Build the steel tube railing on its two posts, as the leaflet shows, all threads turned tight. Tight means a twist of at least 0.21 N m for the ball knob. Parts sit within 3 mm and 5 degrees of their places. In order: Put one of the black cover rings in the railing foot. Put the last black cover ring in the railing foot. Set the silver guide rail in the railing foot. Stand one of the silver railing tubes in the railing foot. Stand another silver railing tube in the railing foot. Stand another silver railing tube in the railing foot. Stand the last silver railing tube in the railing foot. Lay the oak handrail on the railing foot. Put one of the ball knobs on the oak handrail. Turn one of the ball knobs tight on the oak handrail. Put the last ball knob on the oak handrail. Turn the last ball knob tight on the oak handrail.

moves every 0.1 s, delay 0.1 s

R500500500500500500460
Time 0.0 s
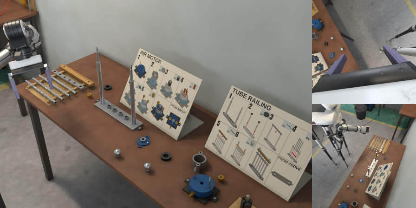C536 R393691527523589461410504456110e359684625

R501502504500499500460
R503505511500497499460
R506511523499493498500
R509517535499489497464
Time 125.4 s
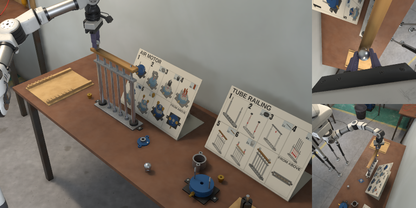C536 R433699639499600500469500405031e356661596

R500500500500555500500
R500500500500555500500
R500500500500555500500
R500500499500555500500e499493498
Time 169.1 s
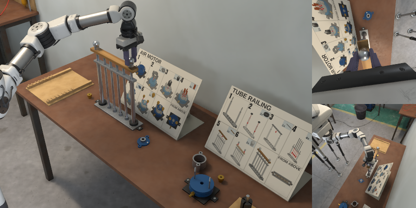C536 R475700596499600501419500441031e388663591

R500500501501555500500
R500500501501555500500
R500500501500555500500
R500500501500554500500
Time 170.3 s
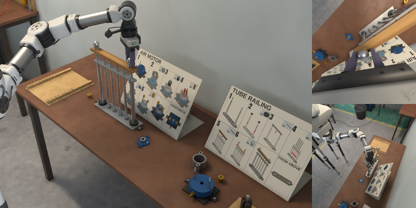C536 R475700597499600501462499592040e387662591

hold
hold
R500500500500477500500
R500500500500455500500
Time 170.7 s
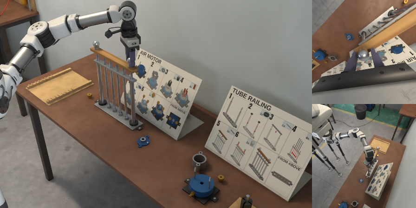C536 R475700597499600501458499591040e387662591

R500500500500446500500
R500500500500446499500
R500500500500445499500
R500499500500445500500
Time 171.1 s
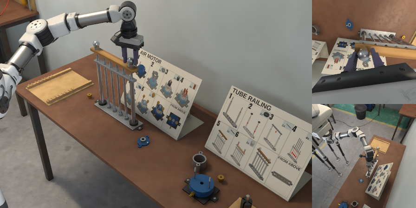C536 R475700597500600501406499534040e387659590

R500500500500446500500
R501500500500446500500
R500500500500445499500
R500500499499445499500
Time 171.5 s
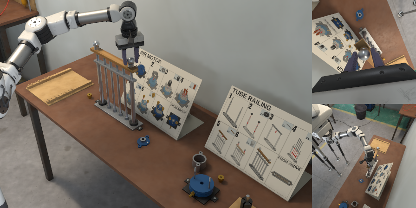C536 R475700597499600502415500447040e386655589

R500500500499445499500
R501500500500446500500
R500500500500446500500
R500500499500445500500
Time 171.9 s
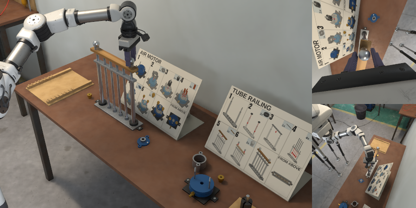C536 R475700597499600501470501404040e386653588

R500500500500445499500e499499500
R500500500500446499500
R500500500500446500500e499498499
R500500500500445500500e501503501
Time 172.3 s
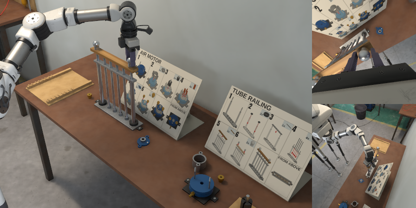C536 R475700597500600501549502413040e385651587

R500500500500445499500
R500500500499446499500e499498500
R500499500499446500500e501503501
R500500500500445500500e501504501
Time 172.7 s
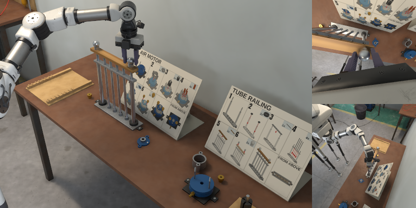C536 R475699597500600501597500475040e385650587

R500501500500445500500
R500500500500445500500e500498499
R500500500500445500500e500502501
R500500500500446500500
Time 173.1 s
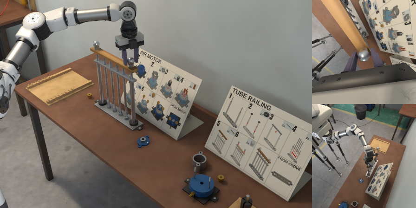C536 R475700597499600501584500554040e386651587

R500500500500446500500
R500500500500449499500
R500500500500468499500
R500500500499488500500
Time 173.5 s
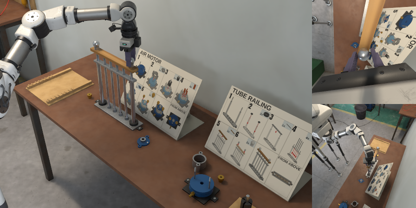C536 R475700597500600502525498597040e385648586

hold
R500500500500500500480
hold
hold
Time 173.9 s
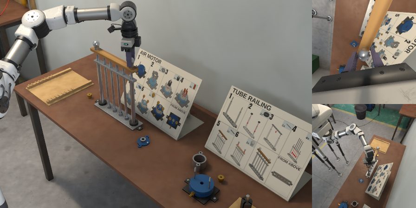C536 R475700597499600501521499598040e385648586

hold
hold
hold
R500500501500504500500
R500500501500523500500
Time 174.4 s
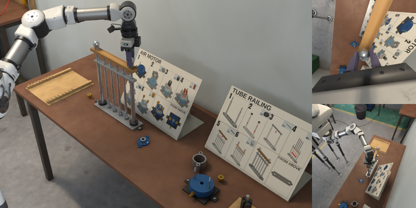C536 R475700597499600501521499598031e385648586

R500500501501543500500
R500500501501553500500
R500500501500554500500
R500500501500554500500
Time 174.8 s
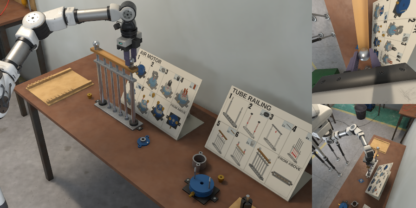C536 R475700597499600501567500574031e385651587

R500500501501555500500
R500500501501555500500
R500500501501555500500
R500500501500554500500
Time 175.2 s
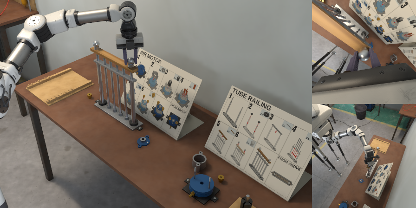C536 R475700596500600501600500502031e386654589

R500500501500554501500
R500500501501555501500
R500500501501555500500
R500500501501555500500
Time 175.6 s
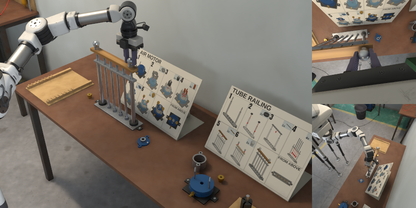C536 R475700596499600501571501429031e387658590

R500500501501555500500
R500500501501554500500
R500500501501554501500
R499500501501555501500
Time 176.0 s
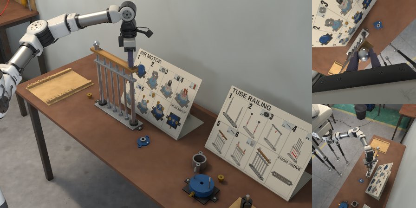C536 R475700596500600501497501400031e387661591

R499500502501555500500
R500500501501555500500e499500500
R500500501501554500500e498495499
R500500501500554500500
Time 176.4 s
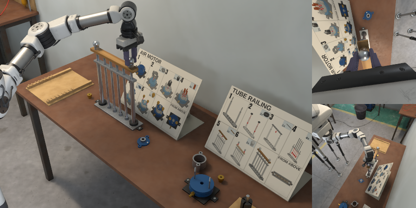C536 R475700596499600501425500433031e388662591

R500500501500555500500
R500500502501555500500
R500500502501555500500
R500500501500554500500e498494499
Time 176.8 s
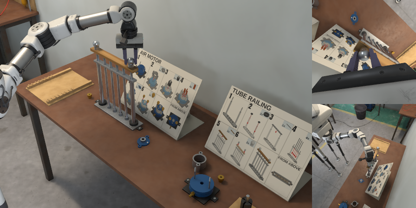C536 R475700596499600501400499508031e388663591

R500500501500554500500
R500500501501555500500
R500500502501551500510
R500500502501532500509
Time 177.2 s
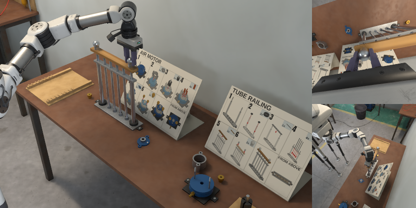C536 R475700596500600501437499578031e387662591

hold
R500500500500502500500
hold
hold
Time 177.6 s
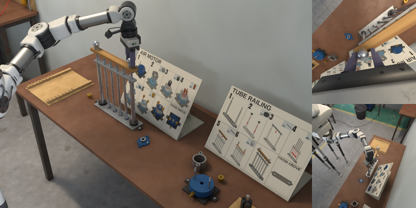C536 R475700597500600501462499592040e387663591

hold
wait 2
R500500500500477500500
R500500500500455500500
R500500500500446500500
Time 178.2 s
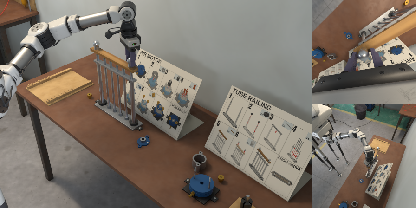C536 R475700597500600501450499587040e387663591

R500500500500446500500
R500500500499446500500
R500500500499445499500
R500500500500445499500
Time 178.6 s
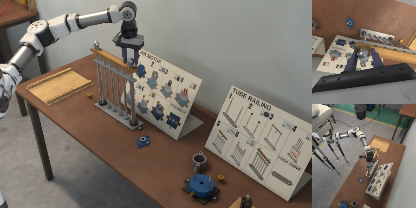C536 R475700597499600501401499515040e387660590

R500500500500445500500
R500499500500446500500
R500500499500446500500
R500500500500445499500
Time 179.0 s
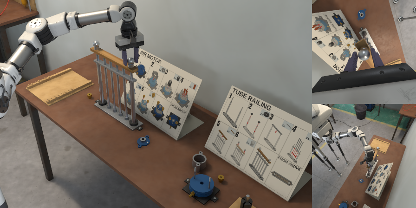C536 R475700597499600501415500447040e386657590

R500500500500445499500
R500500500500446499500
R500500499499446500500
R500500500499445500500
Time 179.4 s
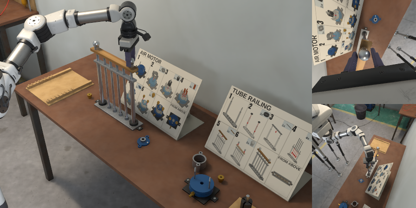C536 R475700597500600502480502402040e386654589

R500500500500445500500
R500500500500446499500e500499500
R500500500500446499500
R500500500500445500500e500501500
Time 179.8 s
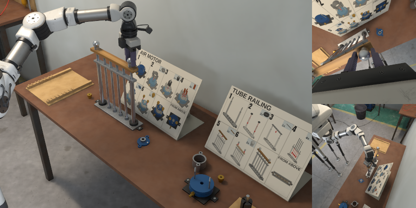C536 R475700597500600501557501418040e385651587

R500499500500445500500e501503501
R500500500500445500500
R500500500500446500500
R500500500500446499500e500502501
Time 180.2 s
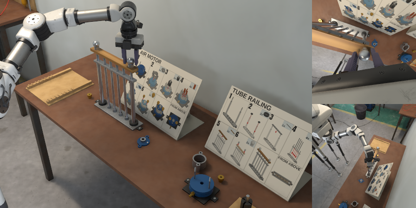C536 R475700597499600502600501496040e386650587

R500500500500445499500
R500501500499445500500
R500500500499445500500
R501499500500446500500
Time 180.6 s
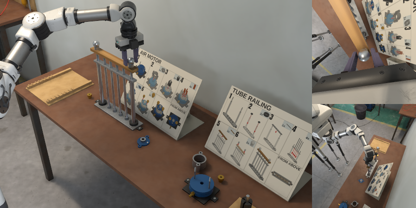C536 R475700597499600501579500562040e385650587

R500500500500449500500
R500500500500468500500
R500500500500488500500
hold
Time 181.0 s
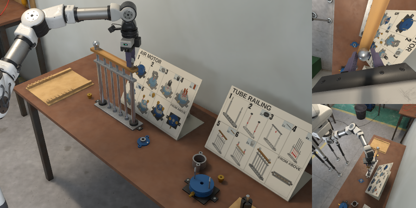C536 R475700597499600501523499597040e385646585

R500500500500500500480
hold
hold
hold
hold
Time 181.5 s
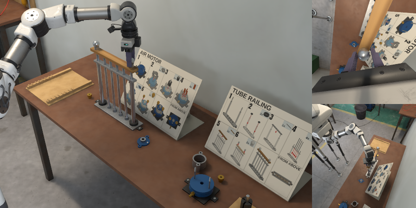C536 R475700597499600501521499598037e386646585

hold
R500500501500504500500
R500500501500523500500
R500500501500543500500
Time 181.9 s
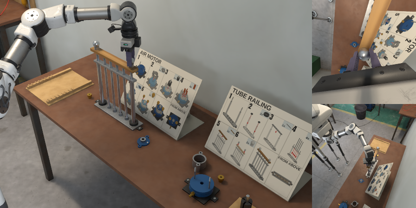C536 R475700597499600501527499596031e386646585

R500500501500553500500
R500500501500554500500
R500500501500555500500
R500500501500555500500
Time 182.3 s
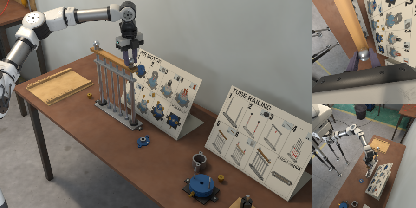C536 R475700596499600501586500551031e386650587

R500500501501555500500
R500500501501555500500
R500500501500555500500
R500500501500555500500
